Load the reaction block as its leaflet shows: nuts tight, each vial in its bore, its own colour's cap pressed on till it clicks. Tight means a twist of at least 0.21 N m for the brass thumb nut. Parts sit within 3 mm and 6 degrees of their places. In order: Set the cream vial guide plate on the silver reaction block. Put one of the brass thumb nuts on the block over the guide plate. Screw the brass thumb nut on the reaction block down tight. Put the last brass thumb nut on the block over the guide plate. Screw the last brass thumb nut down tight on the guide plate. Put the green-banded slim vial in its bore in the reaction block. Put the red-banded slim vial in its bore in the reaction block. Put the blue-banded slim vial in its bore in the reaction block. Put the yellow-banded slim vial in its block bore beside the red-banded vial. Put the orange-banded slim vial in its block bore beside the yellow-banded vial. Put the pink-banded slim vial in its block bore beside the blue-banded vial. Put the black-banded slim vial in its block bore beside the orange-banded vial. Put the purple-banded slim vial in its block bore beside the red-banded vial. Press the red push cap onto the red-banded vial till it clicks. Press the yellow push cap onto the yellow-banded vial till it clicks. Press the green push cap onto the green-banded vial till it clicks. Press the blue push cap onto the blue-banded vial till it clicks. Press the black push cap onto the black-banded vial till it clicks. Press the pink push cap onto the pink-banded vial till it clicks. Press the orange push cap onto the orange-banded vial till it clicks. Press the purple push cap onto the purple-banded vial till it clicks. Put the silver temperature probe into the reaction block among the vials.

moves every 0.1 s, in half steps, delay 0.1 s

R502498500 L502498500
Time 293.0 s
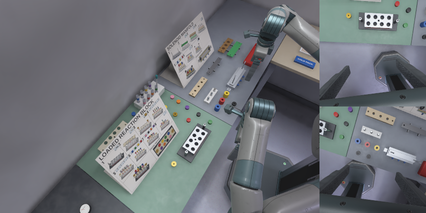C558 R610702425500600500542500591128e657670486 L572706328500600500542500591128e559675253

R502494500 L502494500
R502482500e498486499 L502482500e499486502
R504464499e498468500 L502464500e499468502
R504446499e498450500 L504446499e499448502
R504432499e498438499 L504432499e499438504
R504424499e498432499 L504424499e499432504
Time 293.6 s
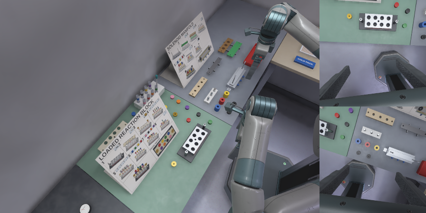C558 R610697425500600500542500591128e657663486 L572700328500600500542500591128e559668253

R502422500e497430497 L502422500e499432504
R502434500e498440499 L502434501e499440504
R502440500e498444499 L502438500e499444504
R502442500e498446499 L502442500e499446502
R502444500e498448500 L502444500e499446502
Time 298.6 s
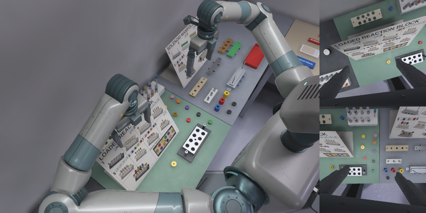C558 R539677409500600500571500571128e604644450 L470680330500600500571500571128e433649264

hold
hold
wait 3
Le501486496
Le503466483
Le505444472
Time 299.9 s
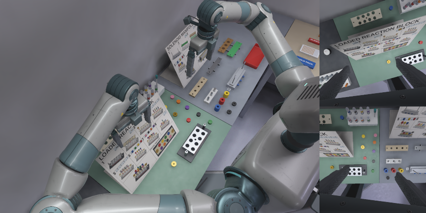C558 R539677409500600500571500571128e604644450 L470680330500600500571500571128e435634257

Le517436477
Le518436479
Le521434481
Le522434483
Le520446488
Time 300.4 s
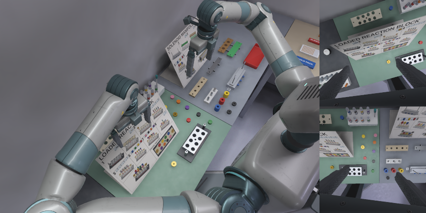C558 R539676409500600500571500571128e604644450 L470680330500600500571500571128e438621252

hold
hold
hold
hold
hold
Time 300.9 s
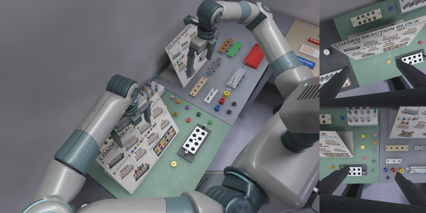C558 R539677409500600500571500571128e604644450 L470680330500600500571500571128e440617251

L490504510500484500496
L476510522500468500492
L464516532500454500500
L460520536500448500495
L458520537500446500500e499500527
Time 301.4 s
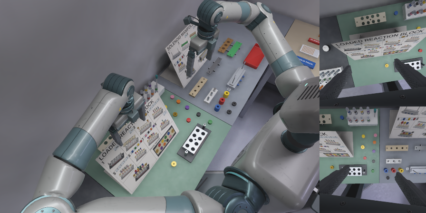C558 R539677409500600500571500571128e604644450 L466682335500600500556500583115e440618254

L458520537501446501496
L460518536501446501500
L460518536501448501496
L460518536501448501500
L458520537500446500496
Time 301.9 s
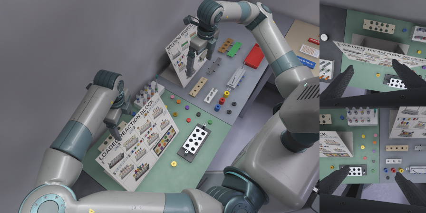C558 R539676409500600500571500571128e604644450 L457686342501600500523500597107e439618259

L457520539500446500500
L457518539501446501495e501500540
L458518537501446501500
L460518536500448503496
L460518536501446501500
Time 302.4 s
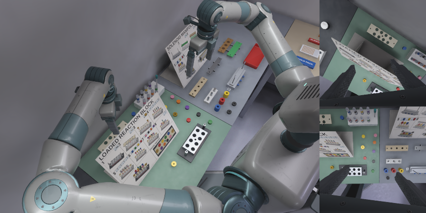C558 R539676409500600500571500571128e604644450 L449690349501600500486500599094e439619265

L460520539501446501496
L457520539501446501500
L458522537500448500496
L458524537500448500500
L458530537501446501496e502510547
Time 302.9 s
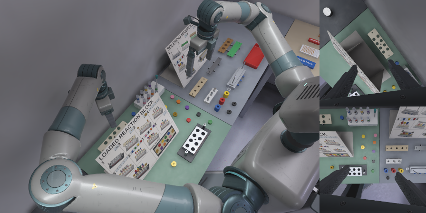C558 R539677409500600500571500571128e604644450 L440695357501600500452501588086e439621272

L458540537500446503500
L458552537500446503496
L461574535501450501500
L464598532501454501500
L473624522501466501500
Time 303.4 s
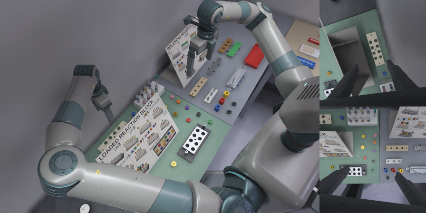C558 R540677409500600500571500571128e604644450 L432706364500600500425500566078e439625280

L485640513e489572537
L494650506e491574533
L501652501e492576531
L501654499
L501652499
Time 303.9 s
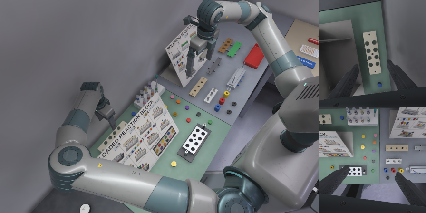C558 R539676409500600500571500571128e604644450 L430735366500600500419500559078e437639286

L503642497
L503624497
L503584497
hold
hold
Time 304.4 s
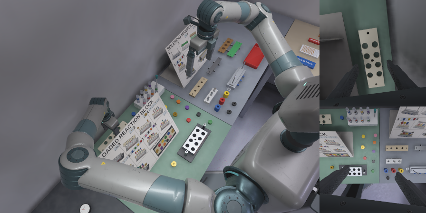C558 R539677409500600500571500571128e604644450 L430757366500600500420500559078e437652289

hold
hold
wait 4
L504496499
hold
hold
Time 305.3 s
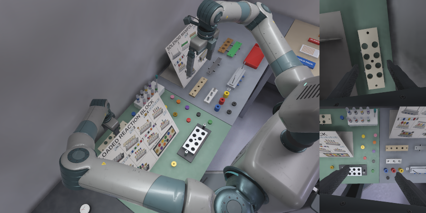C558 R539677409500600500571500571128e604644450 L430758366500600500420500559078e437652289

hold
L503516497
L504534499500498500500
L504554499
L504564499e507538524
L503562500
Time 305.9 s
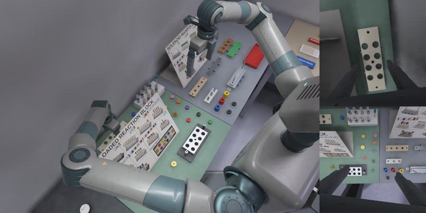C558 R539676409500600500571500571128e604644450 L430763366500600500419500559078e437656291

L501552499
L501534499
hold
hold
hold
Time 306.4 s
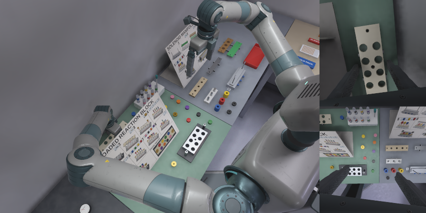C558 R539677409500600500571500571128e605644450 L430771366500600500419500559078e438660293

hold
L501498499500500500460
L501498499500500500460
L501498499500500500460
L501498499500500500490
L501478499500500500490
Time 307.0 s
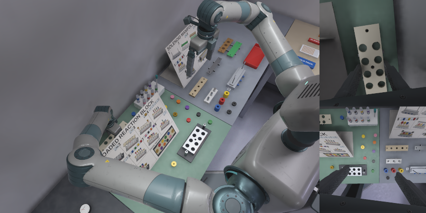C558 R539677409500600500571500571128e605644450 L430771366500600500419500559060e438660293

L501444499500500500490
L501404499
L503372497
L503354497
L503348497e500418480
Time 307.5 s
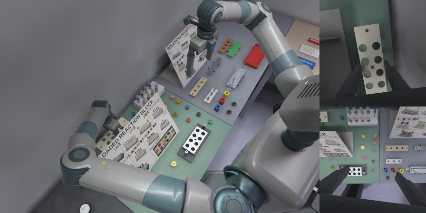C558 R539677409500600500571500571128e605644450 L430755366500600501419499559060e436650289

L501346499e504414482
L501344499
L501344499
L504344499
L511348497499508499500
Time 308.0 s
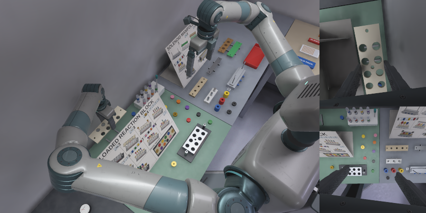C558 R539677409500600500571500571128e605644450 L430725366500600500419500559060e437634284

L521356498500518500500
L535378498500530500500e514442497
L545406499500540500500
L552434501499548499500
L555456501499552499500
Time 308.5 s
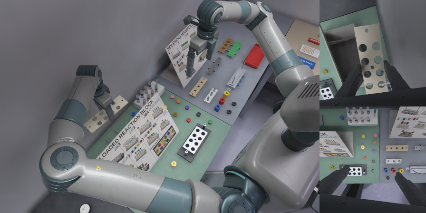C558 R539676409500600500571500571128e605644450 L436703366500600501432500573060e439623281

L555470501500552500500
L555480501500552500500
L557486499500552500500
L557492499500552500500
L558496501500552500500e504498515
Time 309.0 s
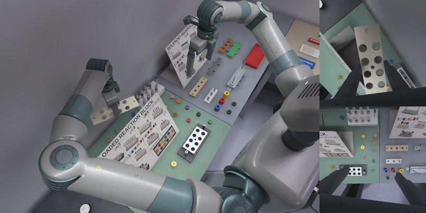C558 R539677409500600500571500571128e605644450 L447699367500600500462500592060e440621282

L557498502500552500500
L557498502500552500500
L557498499500552500500
L557498499500552500500
L557498499500552500500
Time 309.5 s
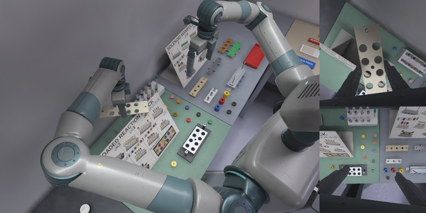C558 R539677409500600500571500571128e605644450 L457699367500600500496500600060e441621284

L557496499499552499500
L557498499499552499500e506500523
L558498501500552497500
L557498502501552499500
L555498501500552500500
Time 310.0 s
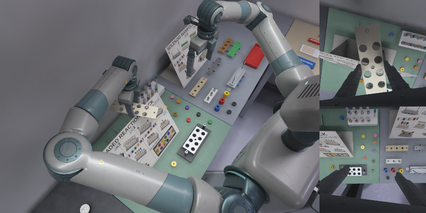C558 R539677409500600500571500571128e605644450 L468699368500600500531500595060e442621287

L557498499500552500500
L557498499500552500500
L557498499500552500500
L557498499500552500500e509500528
L557498499500554500500e509500528
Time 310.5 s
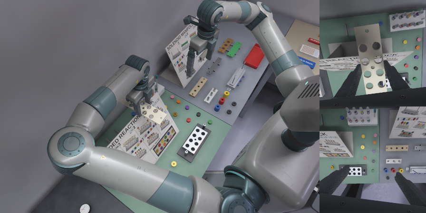C558 R539677409500600500571500571128e605644450 L479699368500600500562500579060e443622292

L555496501501552499500e510502530
L555496501501552499500e509504528
L555498501500552500500e509506531
L557498499500552500500e510504532
L557498499500552500500e512504534
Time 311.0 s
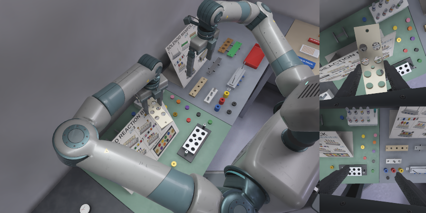C558 R539676409500600500571500571128e605644450 L489699369500600500585500552060e445621297

L557498499500552500500
L557498499500552500500
L557498499500552500500
L557498499500552500500
L557498499500554500500
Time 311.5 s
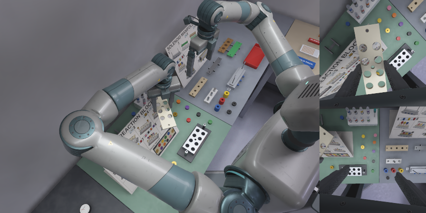C558 R540677409500600500571500571128e605644450 L500699369500600500598500520060e447622303

L555498501501554499500e516506535
L555498501501552499500
L555500501500552500500
L557504499500552500500
L557510499500552500500
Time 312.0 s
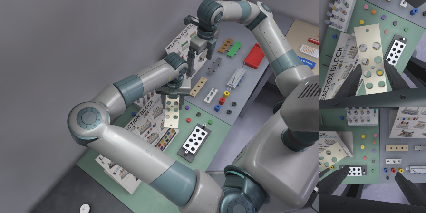C558 R540677409500600500571500571128e605644450 L510699369500600500599500484060e450622310

L555516498500552500500
L554526499500552500500e518522542
L555540498500552500500e519532546
L551566499501548499500e515548545
L542596499501538499500e512568545
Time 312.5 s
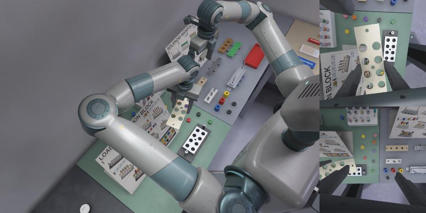C558 R540677409500600500571500571128e605644450 L521706370500600500587500451060e454627319

L528622500501526499500e505586538
L515640496e505596532
L507638496500508500500
L503626494
L501594496
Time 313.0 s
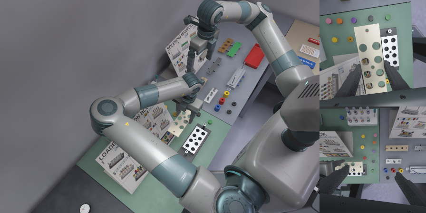C558 R540677409500600500571500571128e605644450 L524731370500600500581500441060e455644326

L501556496
hold
hold
hold
hold
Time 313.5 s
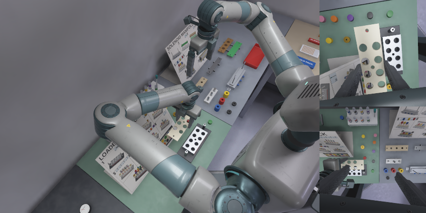C558 R540677409500600500571500571128e605644450 L525738370500600500581500441060e455649326

hold
hold
L500500497
L499500496
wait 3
L525510480
L549522461
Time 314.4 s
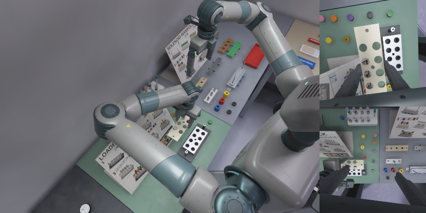C558 R540677409500600500571500571128e605644450 L524738370500600500581500441060e455649326

L577538441
L591548432
L581556439
L562560454
L535550473
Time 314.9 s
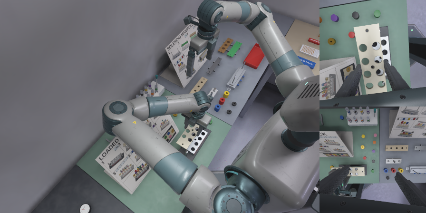C558 R540677409500600500571500571128e605644450 L538747360499600500581501441060e462658334

L515536484
L506524491
L501518496
L501520496
L500522497501500501500
